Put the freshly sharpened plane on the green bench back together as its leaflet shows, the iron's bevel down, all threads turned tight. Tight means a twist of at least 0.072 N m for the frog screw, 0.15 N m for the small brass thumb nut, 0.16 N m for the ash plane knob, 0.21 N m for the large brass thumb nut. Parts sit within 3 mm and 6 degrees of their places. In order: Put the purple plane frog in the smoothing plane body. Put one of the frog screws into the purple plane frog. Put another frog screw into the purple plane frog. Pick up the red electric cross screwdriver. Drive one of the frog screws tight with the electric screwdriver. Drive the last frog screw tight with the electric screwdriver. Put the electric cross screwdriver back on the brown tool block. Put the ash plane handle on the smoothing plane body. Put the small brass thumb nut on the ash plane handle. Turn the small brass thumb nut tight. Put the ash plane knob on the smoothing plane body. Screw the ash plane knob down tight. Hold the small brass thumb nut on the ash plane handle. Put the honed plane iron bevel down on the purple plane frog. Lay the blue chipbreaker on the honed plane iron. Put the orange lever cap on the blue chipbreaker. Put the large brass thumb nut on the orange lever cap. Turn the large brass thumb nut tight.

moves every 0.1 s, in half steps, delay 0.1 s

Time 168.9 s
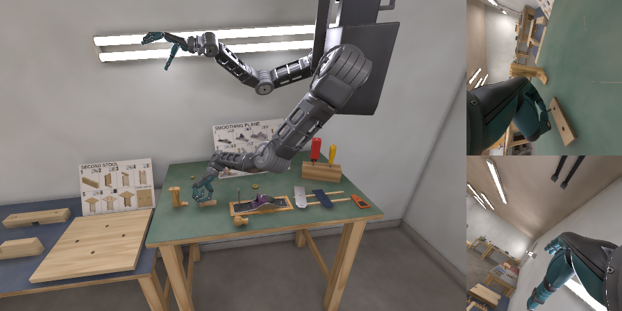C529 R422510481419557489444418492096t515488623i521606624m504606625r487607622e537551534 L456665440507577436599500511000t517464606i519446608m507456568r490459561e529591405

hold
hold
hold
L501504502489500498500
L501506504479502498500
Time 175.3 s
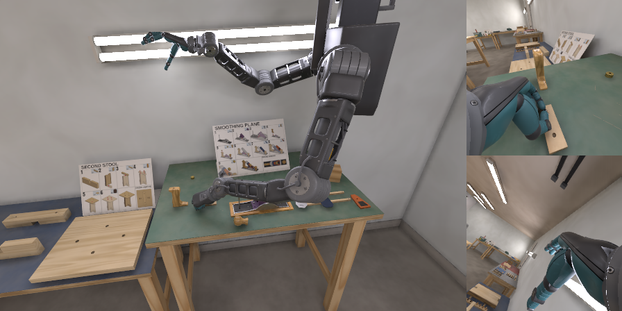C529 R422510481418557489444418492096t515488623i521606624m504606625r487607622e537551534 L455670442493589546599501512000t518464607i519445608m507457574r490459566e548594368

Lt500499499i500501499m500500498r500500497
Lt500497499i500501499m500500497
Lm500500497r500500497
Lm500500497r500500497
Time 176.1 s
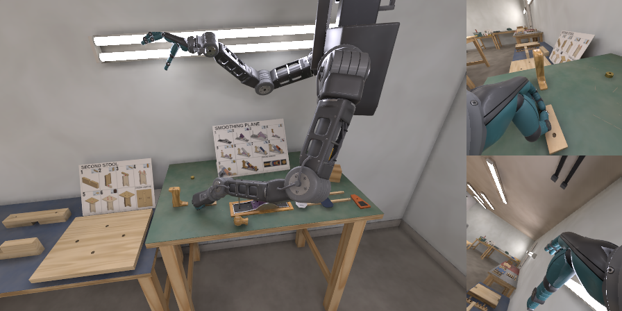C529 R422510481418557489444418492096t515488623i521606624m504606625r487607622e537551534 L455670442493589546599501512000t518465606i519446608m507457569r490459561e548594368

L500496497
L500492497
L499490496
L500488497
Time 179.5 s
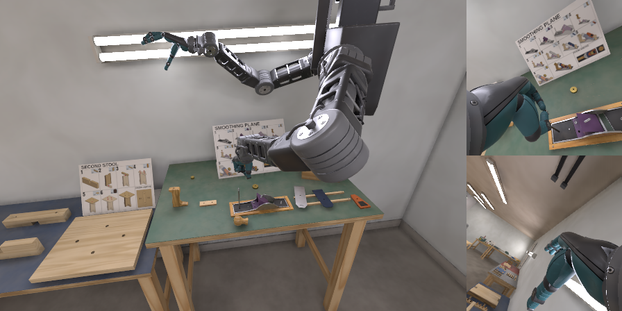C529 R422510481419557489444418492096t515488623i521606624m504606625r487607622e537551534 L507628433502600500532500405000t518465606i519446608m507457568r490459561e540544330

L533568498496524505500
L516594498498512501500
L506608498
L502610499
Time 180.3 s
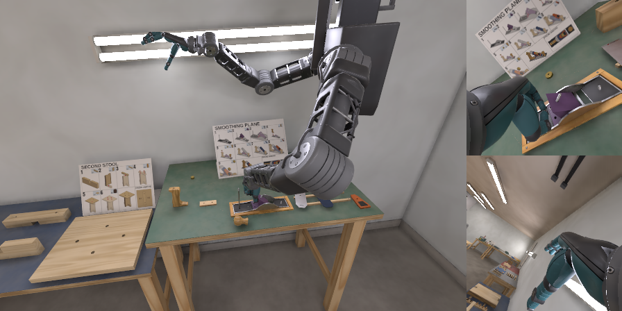C529 R422510481419557489444418492096t515488623i521606624m504606625r487607622e537551534 L514660432498600496515497401000t518465606i519446608m507457568r490459561e539561338

L499512498
L499504498
hold
hold
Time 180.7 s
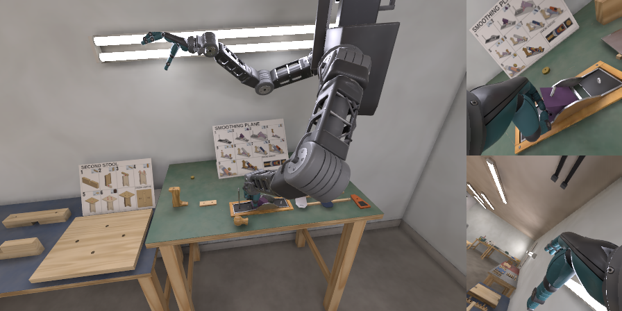C529 R422510481418557489444418492096t515488623i521606624m504606625r487607622e537551534 L514665432497600496515497401000t518465606i519446608m507457568r490459561e540563339

hold
hold
hold
L503504500506502498500
L503508498512504499500
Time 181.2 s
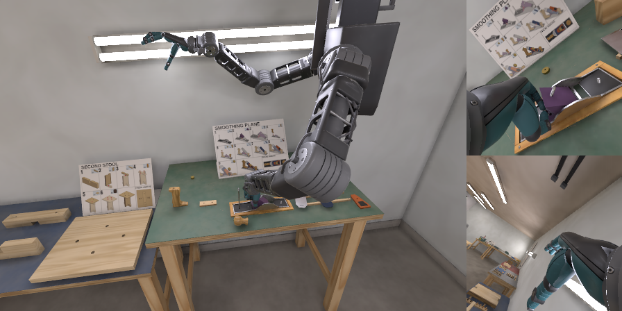C529 R422510481419557489444418492096t515488623i521606624m504606625r487607622e537551534 L514665432497600496515497401000t518465606i519446608m507457568r490459561e540564339

L500508497
L500506500504500499500
L500504503
L498504501
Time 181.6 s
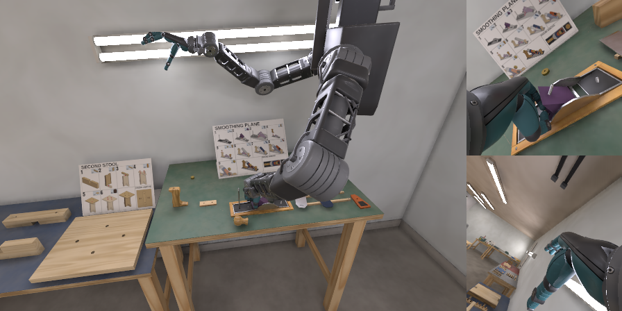C529 R422510481419557489444418492096t515488623i521606624m504606625r487607622e537551534 L514666432498600502513502401000t518465606i519446608m507457568r490459561e539563339

hold
L501502502
L500502500
L500504500
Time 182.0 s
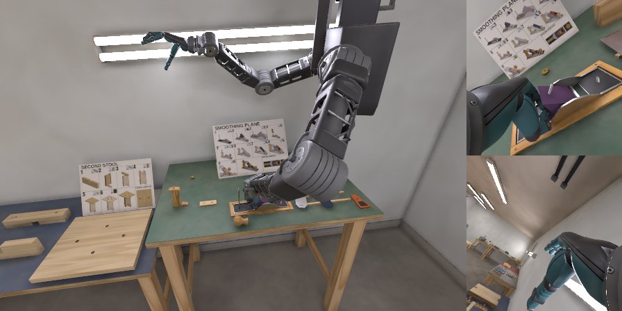C529 R422510481419557489444418492096t515488623i521606624m504606625r487607622e537551534 L514667432498600502513502401000t518465606i519446608m507457568r490459561e539563339

hold
hold
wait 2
L500502500
L500504500
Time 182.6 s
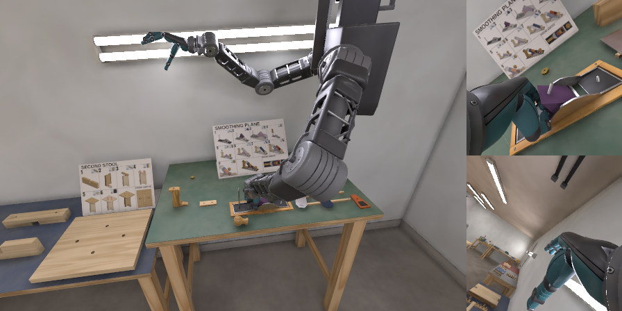C529 R422510481419557489444418492096t515488623i521606624m504606625r487607622e537551534 L514667432498600502513502401000t518465606i519446608m507457568r490459561e539563339

L500504500i500503499r500499500
hold
hold
Li500502499
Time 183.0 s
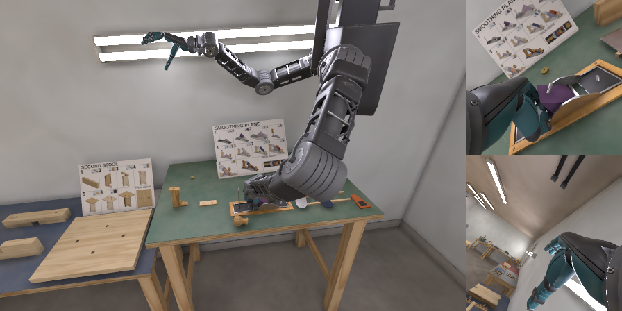C529 R422510481419557489444418492096t515488623i521606624m504606625r487607622e537551534 L514668432498600502513502401000t518465606i519446608m507457568r490458561e539564340

Lt500499500i500501500
Lt500501500i500499500
Lt500504501i500496500
Lt500505501i499495500
Lt500502500i499493500m500500502r500501502
Lr500501503
Li500496500m500500502
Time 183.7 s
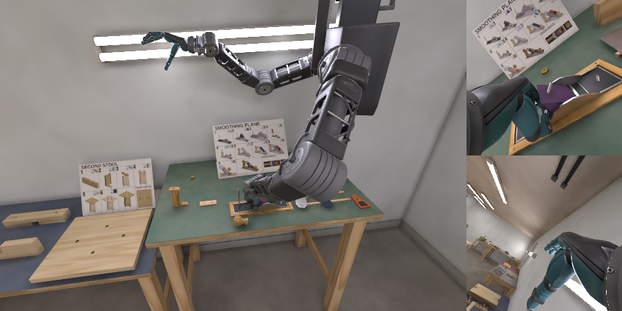C529 R422510481419557489444418492096t515488623i521606624m504606625r487607622e537551534 L514668432498600502513502401005t518469607i518440608m507457569r490459562e539564340

Li500497500m500500502
L500500500
hold
L500494500i499498501
L500488500
L495486496496500495500i499500501
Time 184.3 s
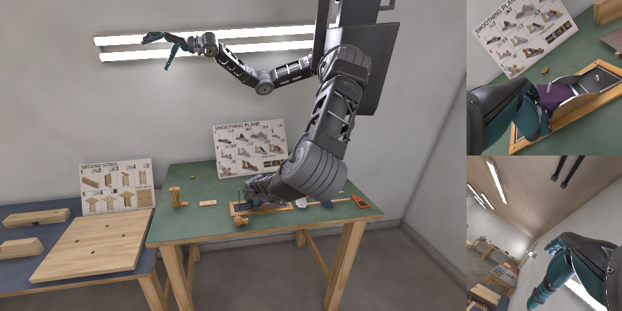C529 R422510481419557489444418492096t515488623i521606624m504606625r487607622e537551534 L514668432498600502513502401006t518468606i518438607m507457572r490459564e539563339

L494490492493500490500i500501500m500500501r500500501
L492492493493500490500i500502500m499500502r500500502
hold
L499498498498500497500
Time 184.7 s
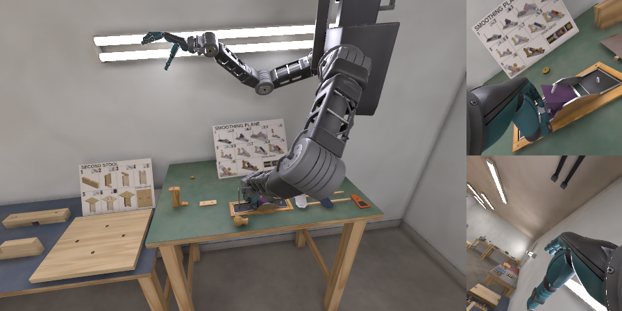C529 R422510481418557489444418492096t515488623i521606624m504606625r487607622e537551534 L513665431503600498513498401006t518468606i518438608m507457573r490459565e537562339

hold
hold
hold
hold
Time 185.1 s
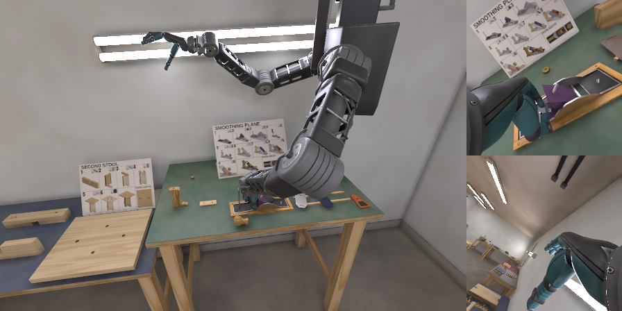C529 R422510481419557489444418492096t515488623i521606624m504606625r487607622e537551534 L513665431504600497513497401006t518468606i518438608m506457573r490459566e537561339

Lt500500502i500499502m500500502
Lt500507509i499490510m500499510
Lt500523517i501475517m499485535
Lt498536515i504464513m498463547
Lt500534506i504470504m499443536
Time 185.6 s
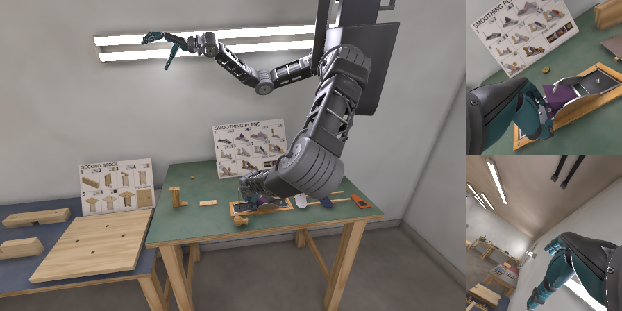C529 R422510481418557489444418492096t515488623i521606624m504606625r487607622e537551534 L512665431504600497513497401034t518484621i517419624m505451600r490459566e537561339

Lt498521499i505481498m501457515
Li503482495m502474501
Li504481494m502489499
Li505479493m501488499
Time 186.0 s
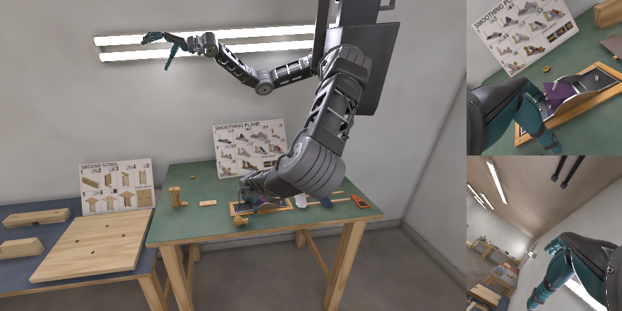C529 R422510480418557489444418493096t515488623i521606624m504606625r487607622e537551534 L512665429504600497513497401091t515511623i521408628m506403626r490459566e537561339

Li506477492m501487499
Li506476491m501486499
Li506475490m500486498
Li506475489m500486498
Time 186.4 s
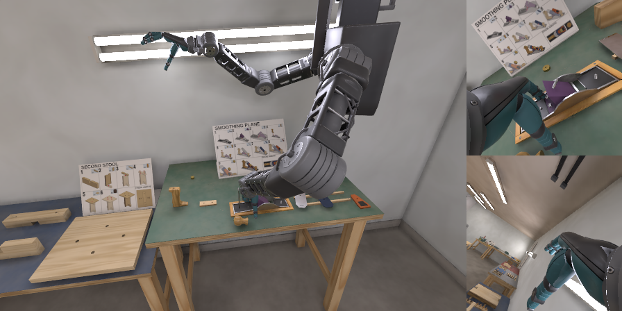C529 R422510480418557489444418493096t515488623i521606624m504606625r487607622e537551534 L512665428503600497514496401096t515512623i523403627m507399626r490459566e537560339

Li506474489m500485498
Li506473488
Li506473487m499485498
Li506472487m499485498
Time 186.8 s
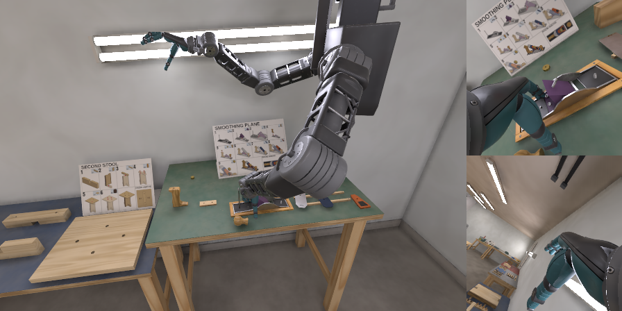C529 R422510480418557489444418493096t515488623i521606624m504606625r487607622e537551534 L512665427503600496514496401096t515512623i523400626m507397626r490459566e537560339

Lm498484497
Li505474488
Lm498484497
hold
Li505476489m498484497
Li504477490m498483496
Li504479491
Li504480491m497483496
Li504481492m498483496
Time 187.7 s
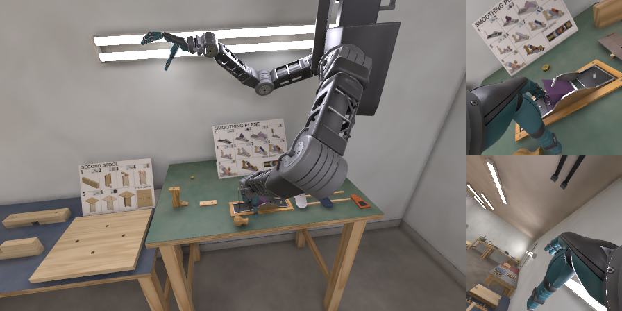C529 R422510480418557489444418493096t515488623i521606624m504606625r487607622e537551534 L512665427503600496514496401096t515512623i524398625m507395626r490459566e537560338

Li504482493m498482496
Li503484494m498481496
Li503485495m498481495
Li503486495m498480495
Li503488496
Li503489496m498479495
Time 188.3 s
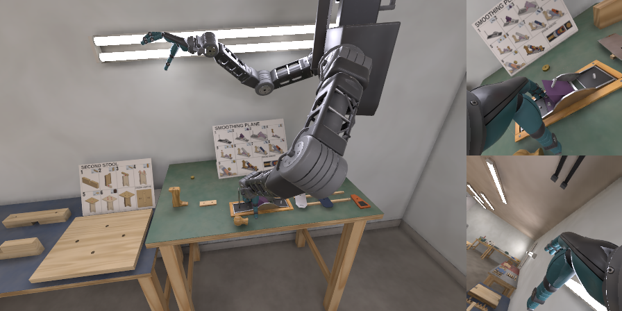C529 R422510480418557489444418493096t515488623i521606624m504606625r487607622e537551534 L512665427504600497514496401096t515512623i523399625m506396626r490459566e537560338

L503498528t500488502i501503501m500497499
L503480528t500483501i501512500m500508499
L502458523i500512500m501509499
L500440503t500491500m501512500
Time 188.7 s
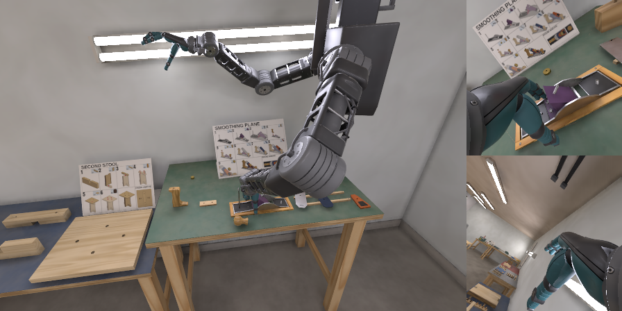C529 R422510481418557489444418492096t515488623i521606624m504606625r487607622e537551534 L513662431504600498513497401078t515498625i524409626m506401625r490459566e537560339

L498428494t500497500i500501500m500502500
L501422502t500489500i500505500m500504500r500500499
L501428502t500499500i500501500m500505500r500500501
L500454500r500500501
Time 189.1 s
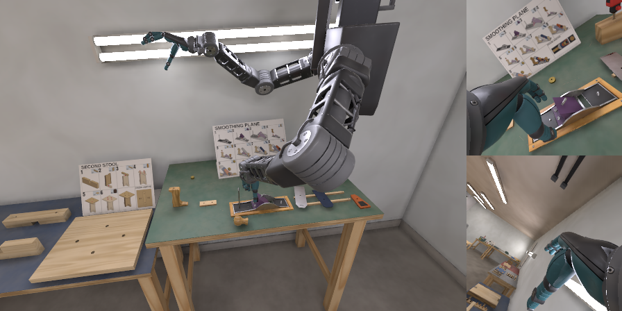C529 R422510481418557489444418492096t515488623i521606624m504606625r487607622e537551534 L513647431504600497513497401062t515489624i524415625m506409625r490459565e537553335

Lm500503500
hold
hold
hold
B496498500
